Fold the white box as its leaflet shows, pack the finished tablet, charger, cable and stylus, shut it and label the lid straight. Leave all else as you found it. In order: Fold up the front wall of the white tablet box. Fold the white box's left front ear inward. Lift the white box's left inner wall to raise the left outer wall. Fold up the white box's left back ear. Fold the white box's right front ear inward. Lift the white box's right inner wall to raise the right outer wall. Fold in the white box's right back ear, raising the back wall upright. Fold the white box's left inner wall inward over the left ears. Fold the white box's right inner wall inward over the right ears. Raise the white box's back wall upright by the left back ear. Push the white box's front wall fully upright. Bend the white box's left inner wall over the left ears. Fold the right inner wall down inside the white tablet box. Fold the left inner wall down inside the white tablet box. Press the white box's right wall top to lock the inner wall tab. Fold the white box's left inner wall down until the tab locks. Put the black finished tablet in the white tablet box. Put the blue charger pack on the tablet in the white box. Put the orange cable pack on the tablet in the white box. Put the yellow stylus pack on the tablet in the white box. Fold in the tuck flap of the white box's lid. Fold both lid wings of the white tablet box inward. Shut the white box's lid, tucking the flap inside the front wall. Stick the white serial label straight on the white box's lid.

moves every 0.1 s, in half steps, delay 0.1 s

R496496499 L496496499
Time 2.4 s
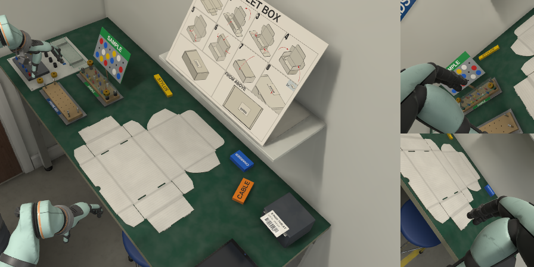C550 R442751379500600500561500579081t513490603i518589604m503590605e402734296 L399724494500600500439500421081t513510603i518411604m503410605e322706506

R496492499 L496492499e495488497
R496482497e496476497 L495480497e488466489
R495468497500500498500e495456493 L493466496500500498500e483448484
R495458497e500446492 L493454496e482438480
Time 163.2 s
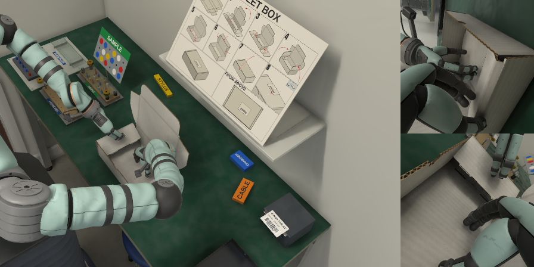C550 R471799462500600500445500584057t516505605i517573605m504576606e493718381 L447786487539585535436499577024t512479604i518442605m503443605e362708520

R525426458495496497500t498502500i500499500m500499499e524446462 L507478504481498531500t501492498i500505499m500503499
R534444446495496497500t499498500i500501500m500497500e522458451 L507490504481498531500t500502501i500500501m500501500
R541464439495496495500m500497501e517468448 L510494510482496529500t499501501i500502501m500504500e641390413
R541486439495496493500t499502500i500496500e512482451 L511498515484496529500t499501502i500502501e621430410
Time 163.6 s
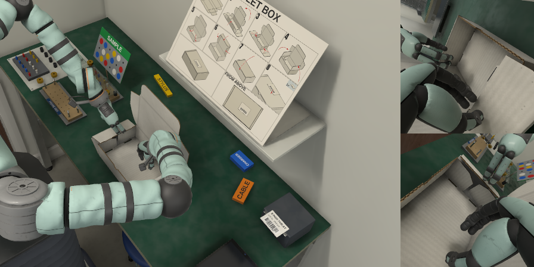C550 R475785455502600497443503582036t514518604i517564605m504568605e499705373 L447782487522595523436496577013t514471603i518447604m503445605e383682514

R536502446497498493500m500495500e508494461 L506504509483498531500t500498501i500505500m500504501e578482438
R522510464499498496500t500504500i500498500m500499500 L498508502487498526500t500496500i500506500m500504500e539510471
R507504485t501512498i500493499m500496499 L496504501493498513500t500495500i500506500m500505500e516514491
Rt500502500i500498500m500499500 Lt500495500i500506500m500505500
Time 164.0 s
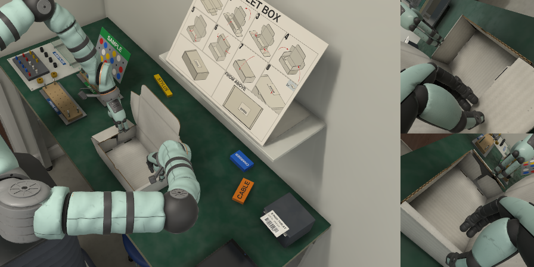C550 R484783443507600495442508581033t513517604i517562605m504563605e501703364 L449783489501599511436492577011t513473605i518449606m503449605e400674502

Rt500498500i500501500m500499500 Lt500495500i500506500m500505500
Rt499501501i500497501m500496501 Lt500495500m500505500
Ri500496500m500495500 Lt500497499i500504499m500501500
Rt500504500i500495500m500495500 Lt501489496i499509496m500504498
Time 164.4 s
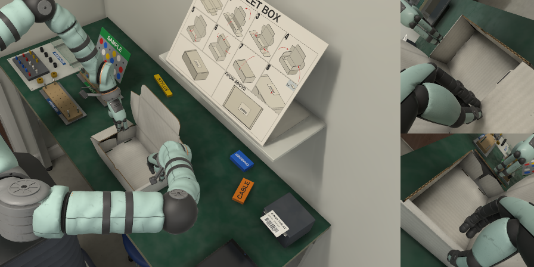C550 R485783442507600495441508580027t513520604i517559605m504561605e501703363 L448784490497600509436491576000t513466605i518456606m503455605e400675502

Rt500505500i500494500m499494500 Lt502480491i498515493m501507496
Rt500505500i500495500m499495500 Lt503479490i498516492
Ri500494500m500494500 Lt502488495i499510496m500503499
Rt500505500i500494500m500494500 L496498499t501499499i499503499m499500500
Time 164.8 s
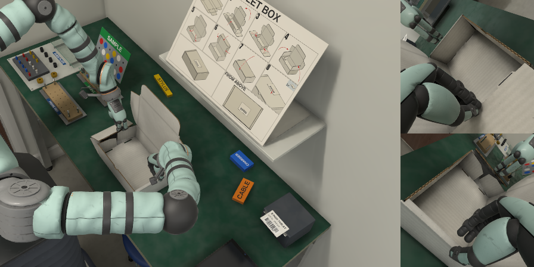C550 R485784442507600495441508580014t513526605i517552606m503554606e501703363 L448784489497600509436491576000t512462603i518459605m504458604e400675502

Rt500505500i500494500m500494500 Lt501501500i499502500m499499501
Rt500505500i500494500m500494500 Li499501500
Rt500505500i500494500m500494500
R498498500t500505500m500495500
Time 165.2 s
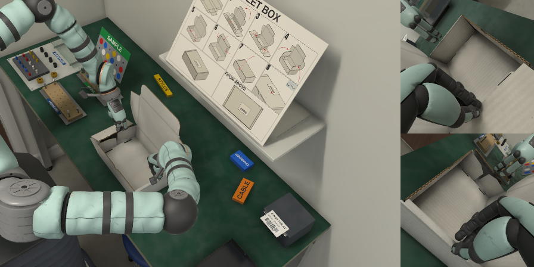C550 R485784442507600495441508580003t513531605i517546606m503548606e501703363 L448784489497600509436491576000t512464603i518458605m503458605e400675502

Rt501507498i500493498m500497499
Rt501514495i499491496m500495497 Lm501501499
Rt501506498i500497499m500498499
Rt501504499
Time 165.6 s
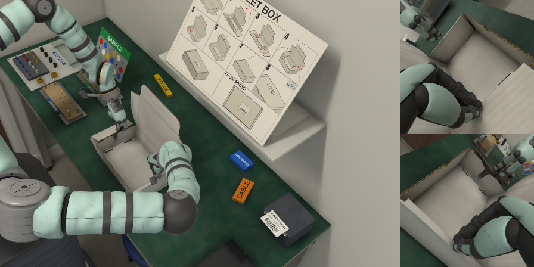C550 R485784442507600495441508580000t512535604i518542605m503542605e501703363 L448784489497600509436491576000t512464604i519458605m503457605e400675502

Rt501504499
Rt501504499
R496496497t501503499i500498499 L494498499
R495494495 L492498498
Li499502499
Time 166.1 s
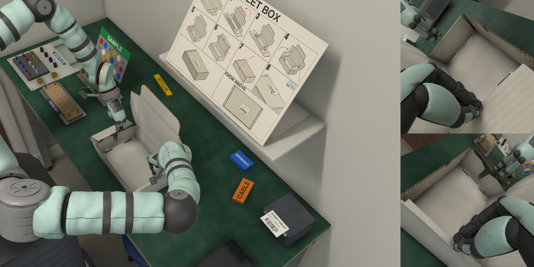C550 R485784442507600495441508580000t512535605i518543606m503541605e501703363 L448784489497600509436491576000t512464604i519458605m504458604e400675502

Rt501504499i499497499
hold
Rt501505499i499496499
Rt501504499 Li500503499
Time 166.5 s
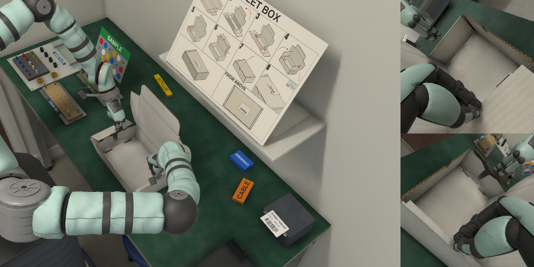C550 R484783442507600495441508580000t512536605i518543606m503541605e501702363 L447784489497600509436491576000t512464604i518458605m504458604e399675502

Rt500503499i500497499
Rt500502499i500498499
hold
hold
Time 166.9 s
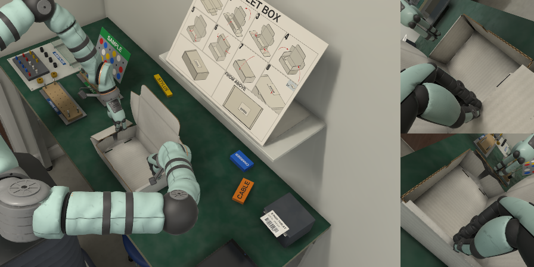C550 R485783442507600495441508580000t512535605i518541605m503541605e501702363 L448784489497600509436491576000t512464604i519458605m504458604e399675502

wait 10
Li499502499
hold
hold
hold
Rt500503499
Ri500501500
hold
hold
hold
hold
hold
Lt500498499
hold
hold
hold
hold
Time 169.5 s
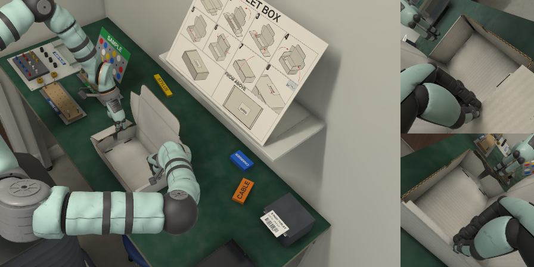C550 R484783442507600495441508580000t511534605i518541605m503541605e501702363 L447784489497600509436491576000t512464603i518458605m504458604e399675502

hold
hold
hold
hold
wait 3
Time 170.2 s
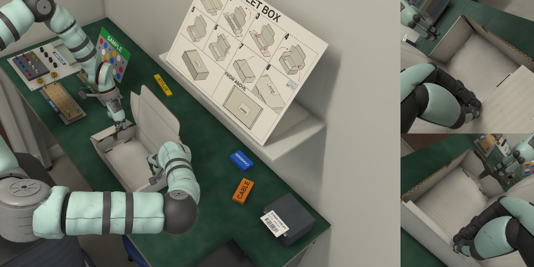C550 R484783442507600495441508580000t511534605i518541605m503541605e501702363 L447784489497600509436491576000t512465603i518458605m504458604e399675502

hold
hold
hold
hold
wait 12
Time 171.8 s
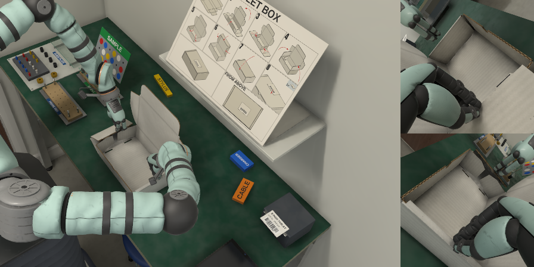C550 R484783442507600495441508580000t512534605i518541605m503541605e501702363 L448784489497600509436491576000t512465603i518458605m504458604e399675502

hold
hold
hold
hold
hold
hold
Rt501504499i500499500
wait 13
Rt501504499
Ri499497499
hold
hold
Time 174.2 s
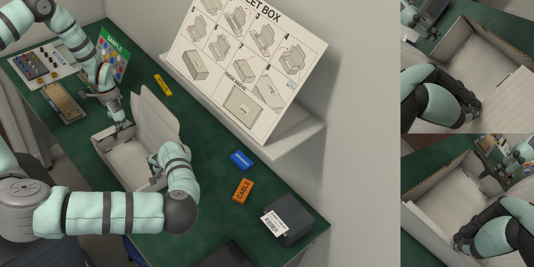C550 R484783442507600495441508580000t512535605i518543606m503541605e501702363 L448784489497600509436491576000t512465603i518458605m504458604e399675502

Rt501503499i500498499
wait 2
Rt501504499i500497499
Rt501505499
R496498497t501504499
R495500495498498500500t500500499i500501500m500503500
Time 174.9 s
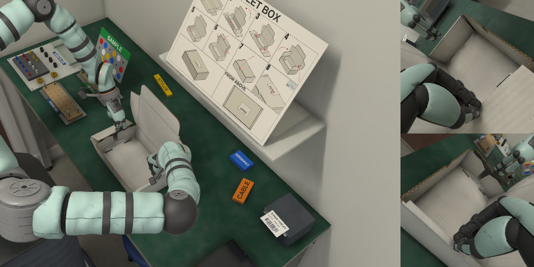C550 R484783442507600495441508580000t512536605i518543606m503541605e501702363 L448784489497600509436491576000t512465603i518458605m504458604e399675502

R495502493498496502500t500496500i500504500m500506500
R499504494t500492500i500508500m500509501
R501506494i500508500m500508500
R500506498i499505500
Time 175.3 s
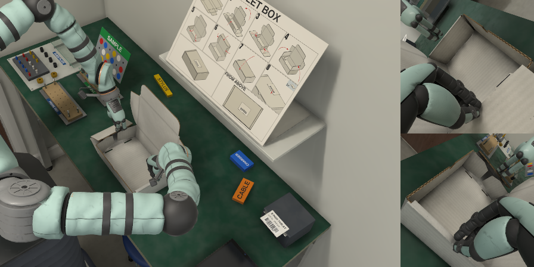C550 R484784441506600494440509579001t512533604i519546606m503547605e501703363 L447784489497600509436491576000t512465603i518458605m504458604e399675502

R498508500
R496508499
R498508498 Lt501497499
R498512498
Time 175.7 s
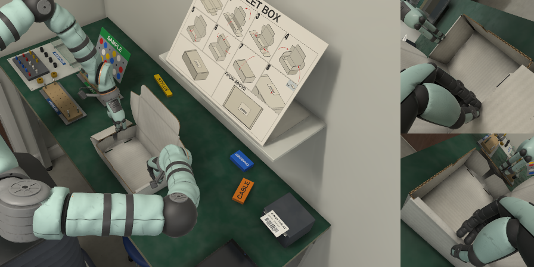C550 R484786441506600494440508579010t512528604i518551606m503550604e501705363 L447784489497600509436491576000t512465603i518458605m504458604e399675502

R498514498m500502503 Li499503499
R501514496m500504504
R501514494m500506505
Rm500508506
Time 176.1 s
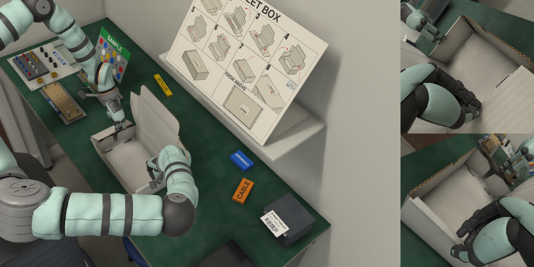C550 R484787441507600495440508579008t512528604i518551605m504546602e500706363 L447784489497600509436491576000t512464603i518458605m504458604e399675502

Rm500510507 L500498498i500502499
Rm500512507
Rm500514508
Rm500515508
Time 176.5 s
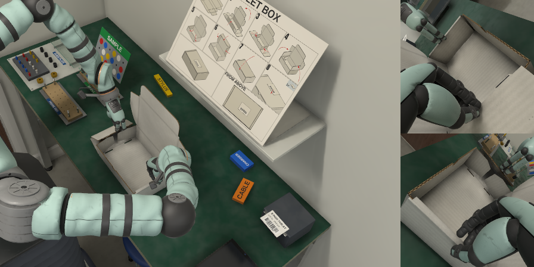C550 R484787441507600495440508579008t512528605i518551605m504545602e500706363 L447784489497600509436491576000t512464603i518458605m504458604e399675502

Rm500516508
Rm499518508
Rm499519509
R501500496498502500500t500496500i500503500m499524508 L498490500503500495500t500502501i500498501m500496501
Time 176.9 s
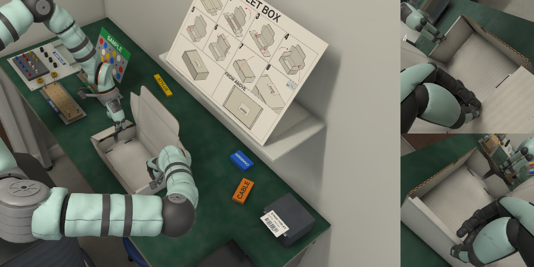C550 R484787441507600495440508579008t512528605i518551605m504546602e500706363 L447784489497600509436491576000t512464603i518458605m504458604e399675502

R498476498500504502500m499526508 L495478497508502481500t500519504i501482504m499485504
R487466516503504505500t500495500i500504500m499527506 L491470494510502471500t500537502i503464502m499463502
R466470544505504507500t501492500i500509500m500510499 L484470497510498469500t501540499i500465499m500462499
R453490562505506507500t501487500i500513500m500502497 L477474503506496469500i499473496m500473497
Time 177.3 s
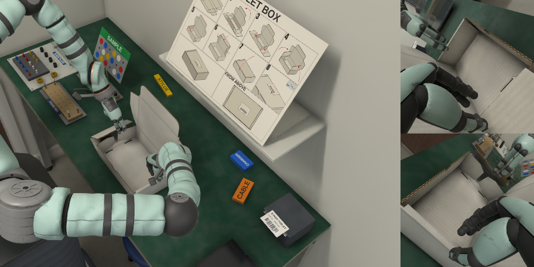C550 R483783443504600496442506581027t512523605i518555606m503571610e501704363 L447780488512598515435496576042t512488607i520433609m503433608e390675509

R450516565503506505500t500484500i500516500m500502496e484518566 L474478507500492469500m500487498
R455542560504504503500t500488500m500501497 L475486511493490472500t501504499i499492498
R468564548504504501500 L477492514486488477500
R480570529504504501500 L479496514479488481500
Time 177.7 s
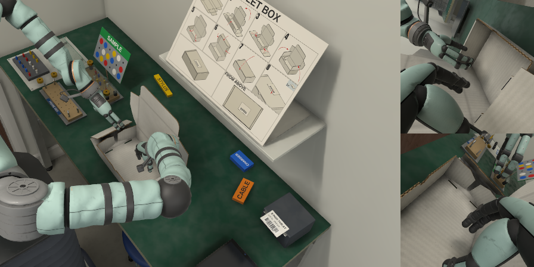C550 R474787456501600498444502583050t513509605i518570606m503572606e498708375 L443776490530594516432509572079t513507604i518417606m503414606e366686520

R490560510 L481496512475490485500
R496544501 L484498509472494488500
R500530498 L484502509469496490500
R500520498 L486504507469498490500
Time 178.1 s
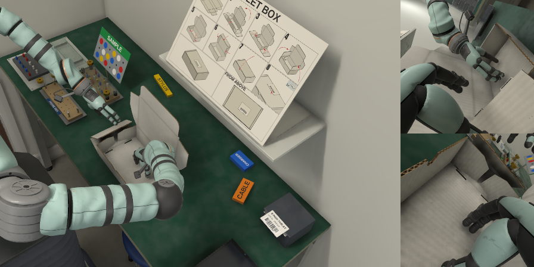C550 R471801460500600499445501584053t513507605i518572606m503572605e493719380 L439775493541591500429532562081t513507604i518414605m503414606e351696522

R498514498 L489504506469498490500
R501514496 L491506506472500488500
R501514496 L494510507474502488500
L499510506481502492500
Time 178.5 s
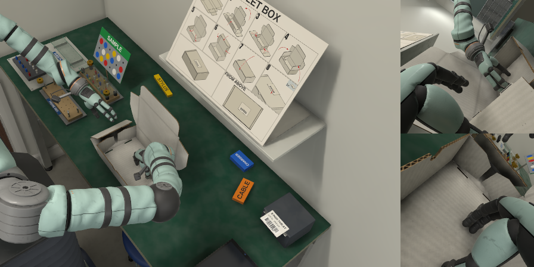C550 R471802461500600500446500584052t512506605i518571605m503571605e492721380 L436777494548585480432551553081t513507604i518414605m503414606e347702522

Rm500502501 L502504502493500496500
Rt500501500
Ri500502500
Rm500503501
hold
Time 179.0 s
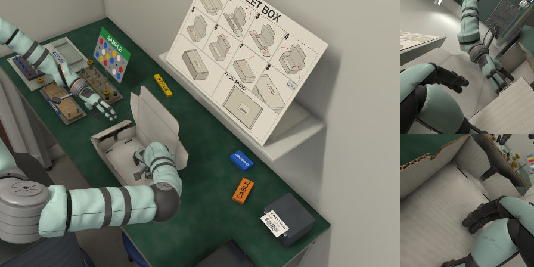C550 R471802461500600500446500584053t513506604i518571605m503571605e492721380 L436778495551583475434556550081t513507604i518414605m503414606e348705521

Ri500502500
Rt500502500m500503501 L504498499
hold
Rm500504501
Ri500502500
hold
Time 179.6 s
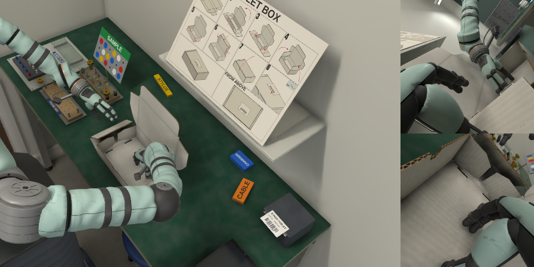C550 R471802461500600500446500584053t513506604i518572605m504571605e492721380 L437778495550583475434556550081t513507604i518414605m503414606e348705521

L500504498
L506534493496502499500
R499514496i499502500 L511560488493502494500
Rm500504502 L508556489487496485500
L506538489484492478500i500501500m500501499
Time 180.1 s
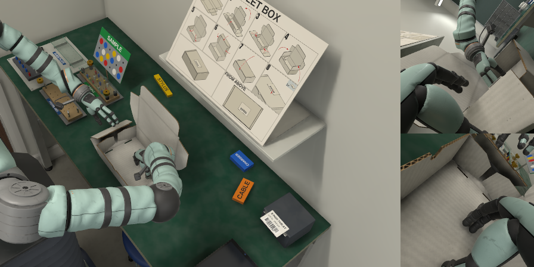C550 R471802461500600500446500584053t513506604i518572605m504572605e492721380 L438785493552581472435558549081t513507604i518414605m503414606e351712520

L514518480491494484500
Rt500502501m500505502 L522502472499496496500t500497500m500502500
Ri500502501 L522490472507498507500t500495501i499501500
L517486475514500513500t500486503i499507502m500504501
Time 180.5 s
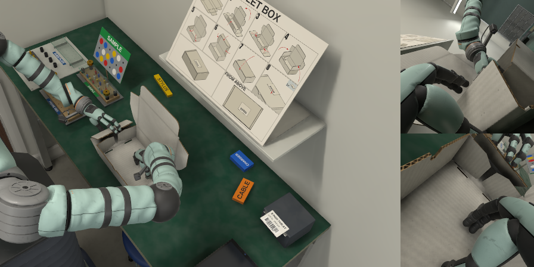C550 R471802461500600501446500584053t513506604i517572605m504571605e492721380 L441790489561573469440568542079t513507604i518415605m503415605e351723517

Ri501500500 L519488475518498514500t500476502i499515503m500508501
Ri500501500m500503501 L520492473521494515500t501473500i500516502m500509500
Rt500510499i500494500m500498500 L523496470526492512500t501471497i500518500m500509499
Rt501520497i500488499m500494499 L521500470531492508500t501480497i500510499
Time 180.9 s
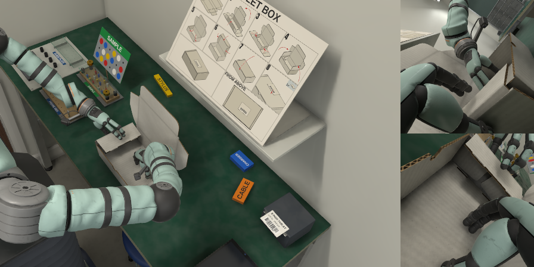C550 R471802461500600500446500584053t513506605i517574606m504571605e492721380 L445789484554581478434558548057t513492607i517425608m503421606e352720518

Rt501525496i500485499m500492499 L515500477530498504500t502485497i500504499m500504500
Rt501519497m500496499 L511504484526504501500t502509498i500489498m501500500
Rt500503500i501495500m500501500 L508506489526506501500t502513497m500499500
Rt499482502i501506501m500506501 L504506493526508503500t501503498i500501499m500509500
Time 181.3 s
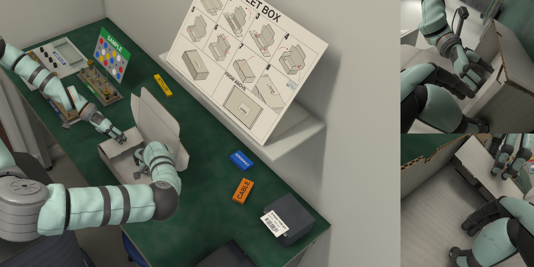C550 R470802462500600501446499584025t514526602i517564605m504564604e492722380 L447790481550587500429541557041t512485606i517436607m503428605e350725516

Rt499480502i501509500m500507501 L499506496524508503500t501502498i500501499m500504500
Rt499481502i501509501 L496508499526508501500t501502500i500499500m500501500
Rt499482501m500505501 L500510502530508502500t500499501i501500500m500501500
Rt499482501i501508501 L504512501534506505500t501487500i500508499m500505499
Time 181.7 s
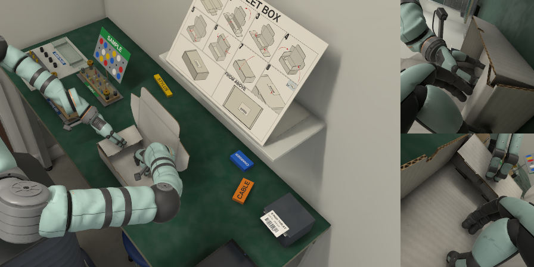C550 R471802461500600501446499584039t513517603i517569605m504569605e492721380 L447791481549586515432527569050t513494603i517431606m503432605e351726515

Rt500483500i501507500m500503501 L506512501536506505500t500488500i500508499m500505499
Rt500487499i501507499 L505514505536506505500t500493500i500506500m500502500
Rt500493499 L504516509530504502500
Rt500503500 L503516513523502499500t499495500i500508500m500501500
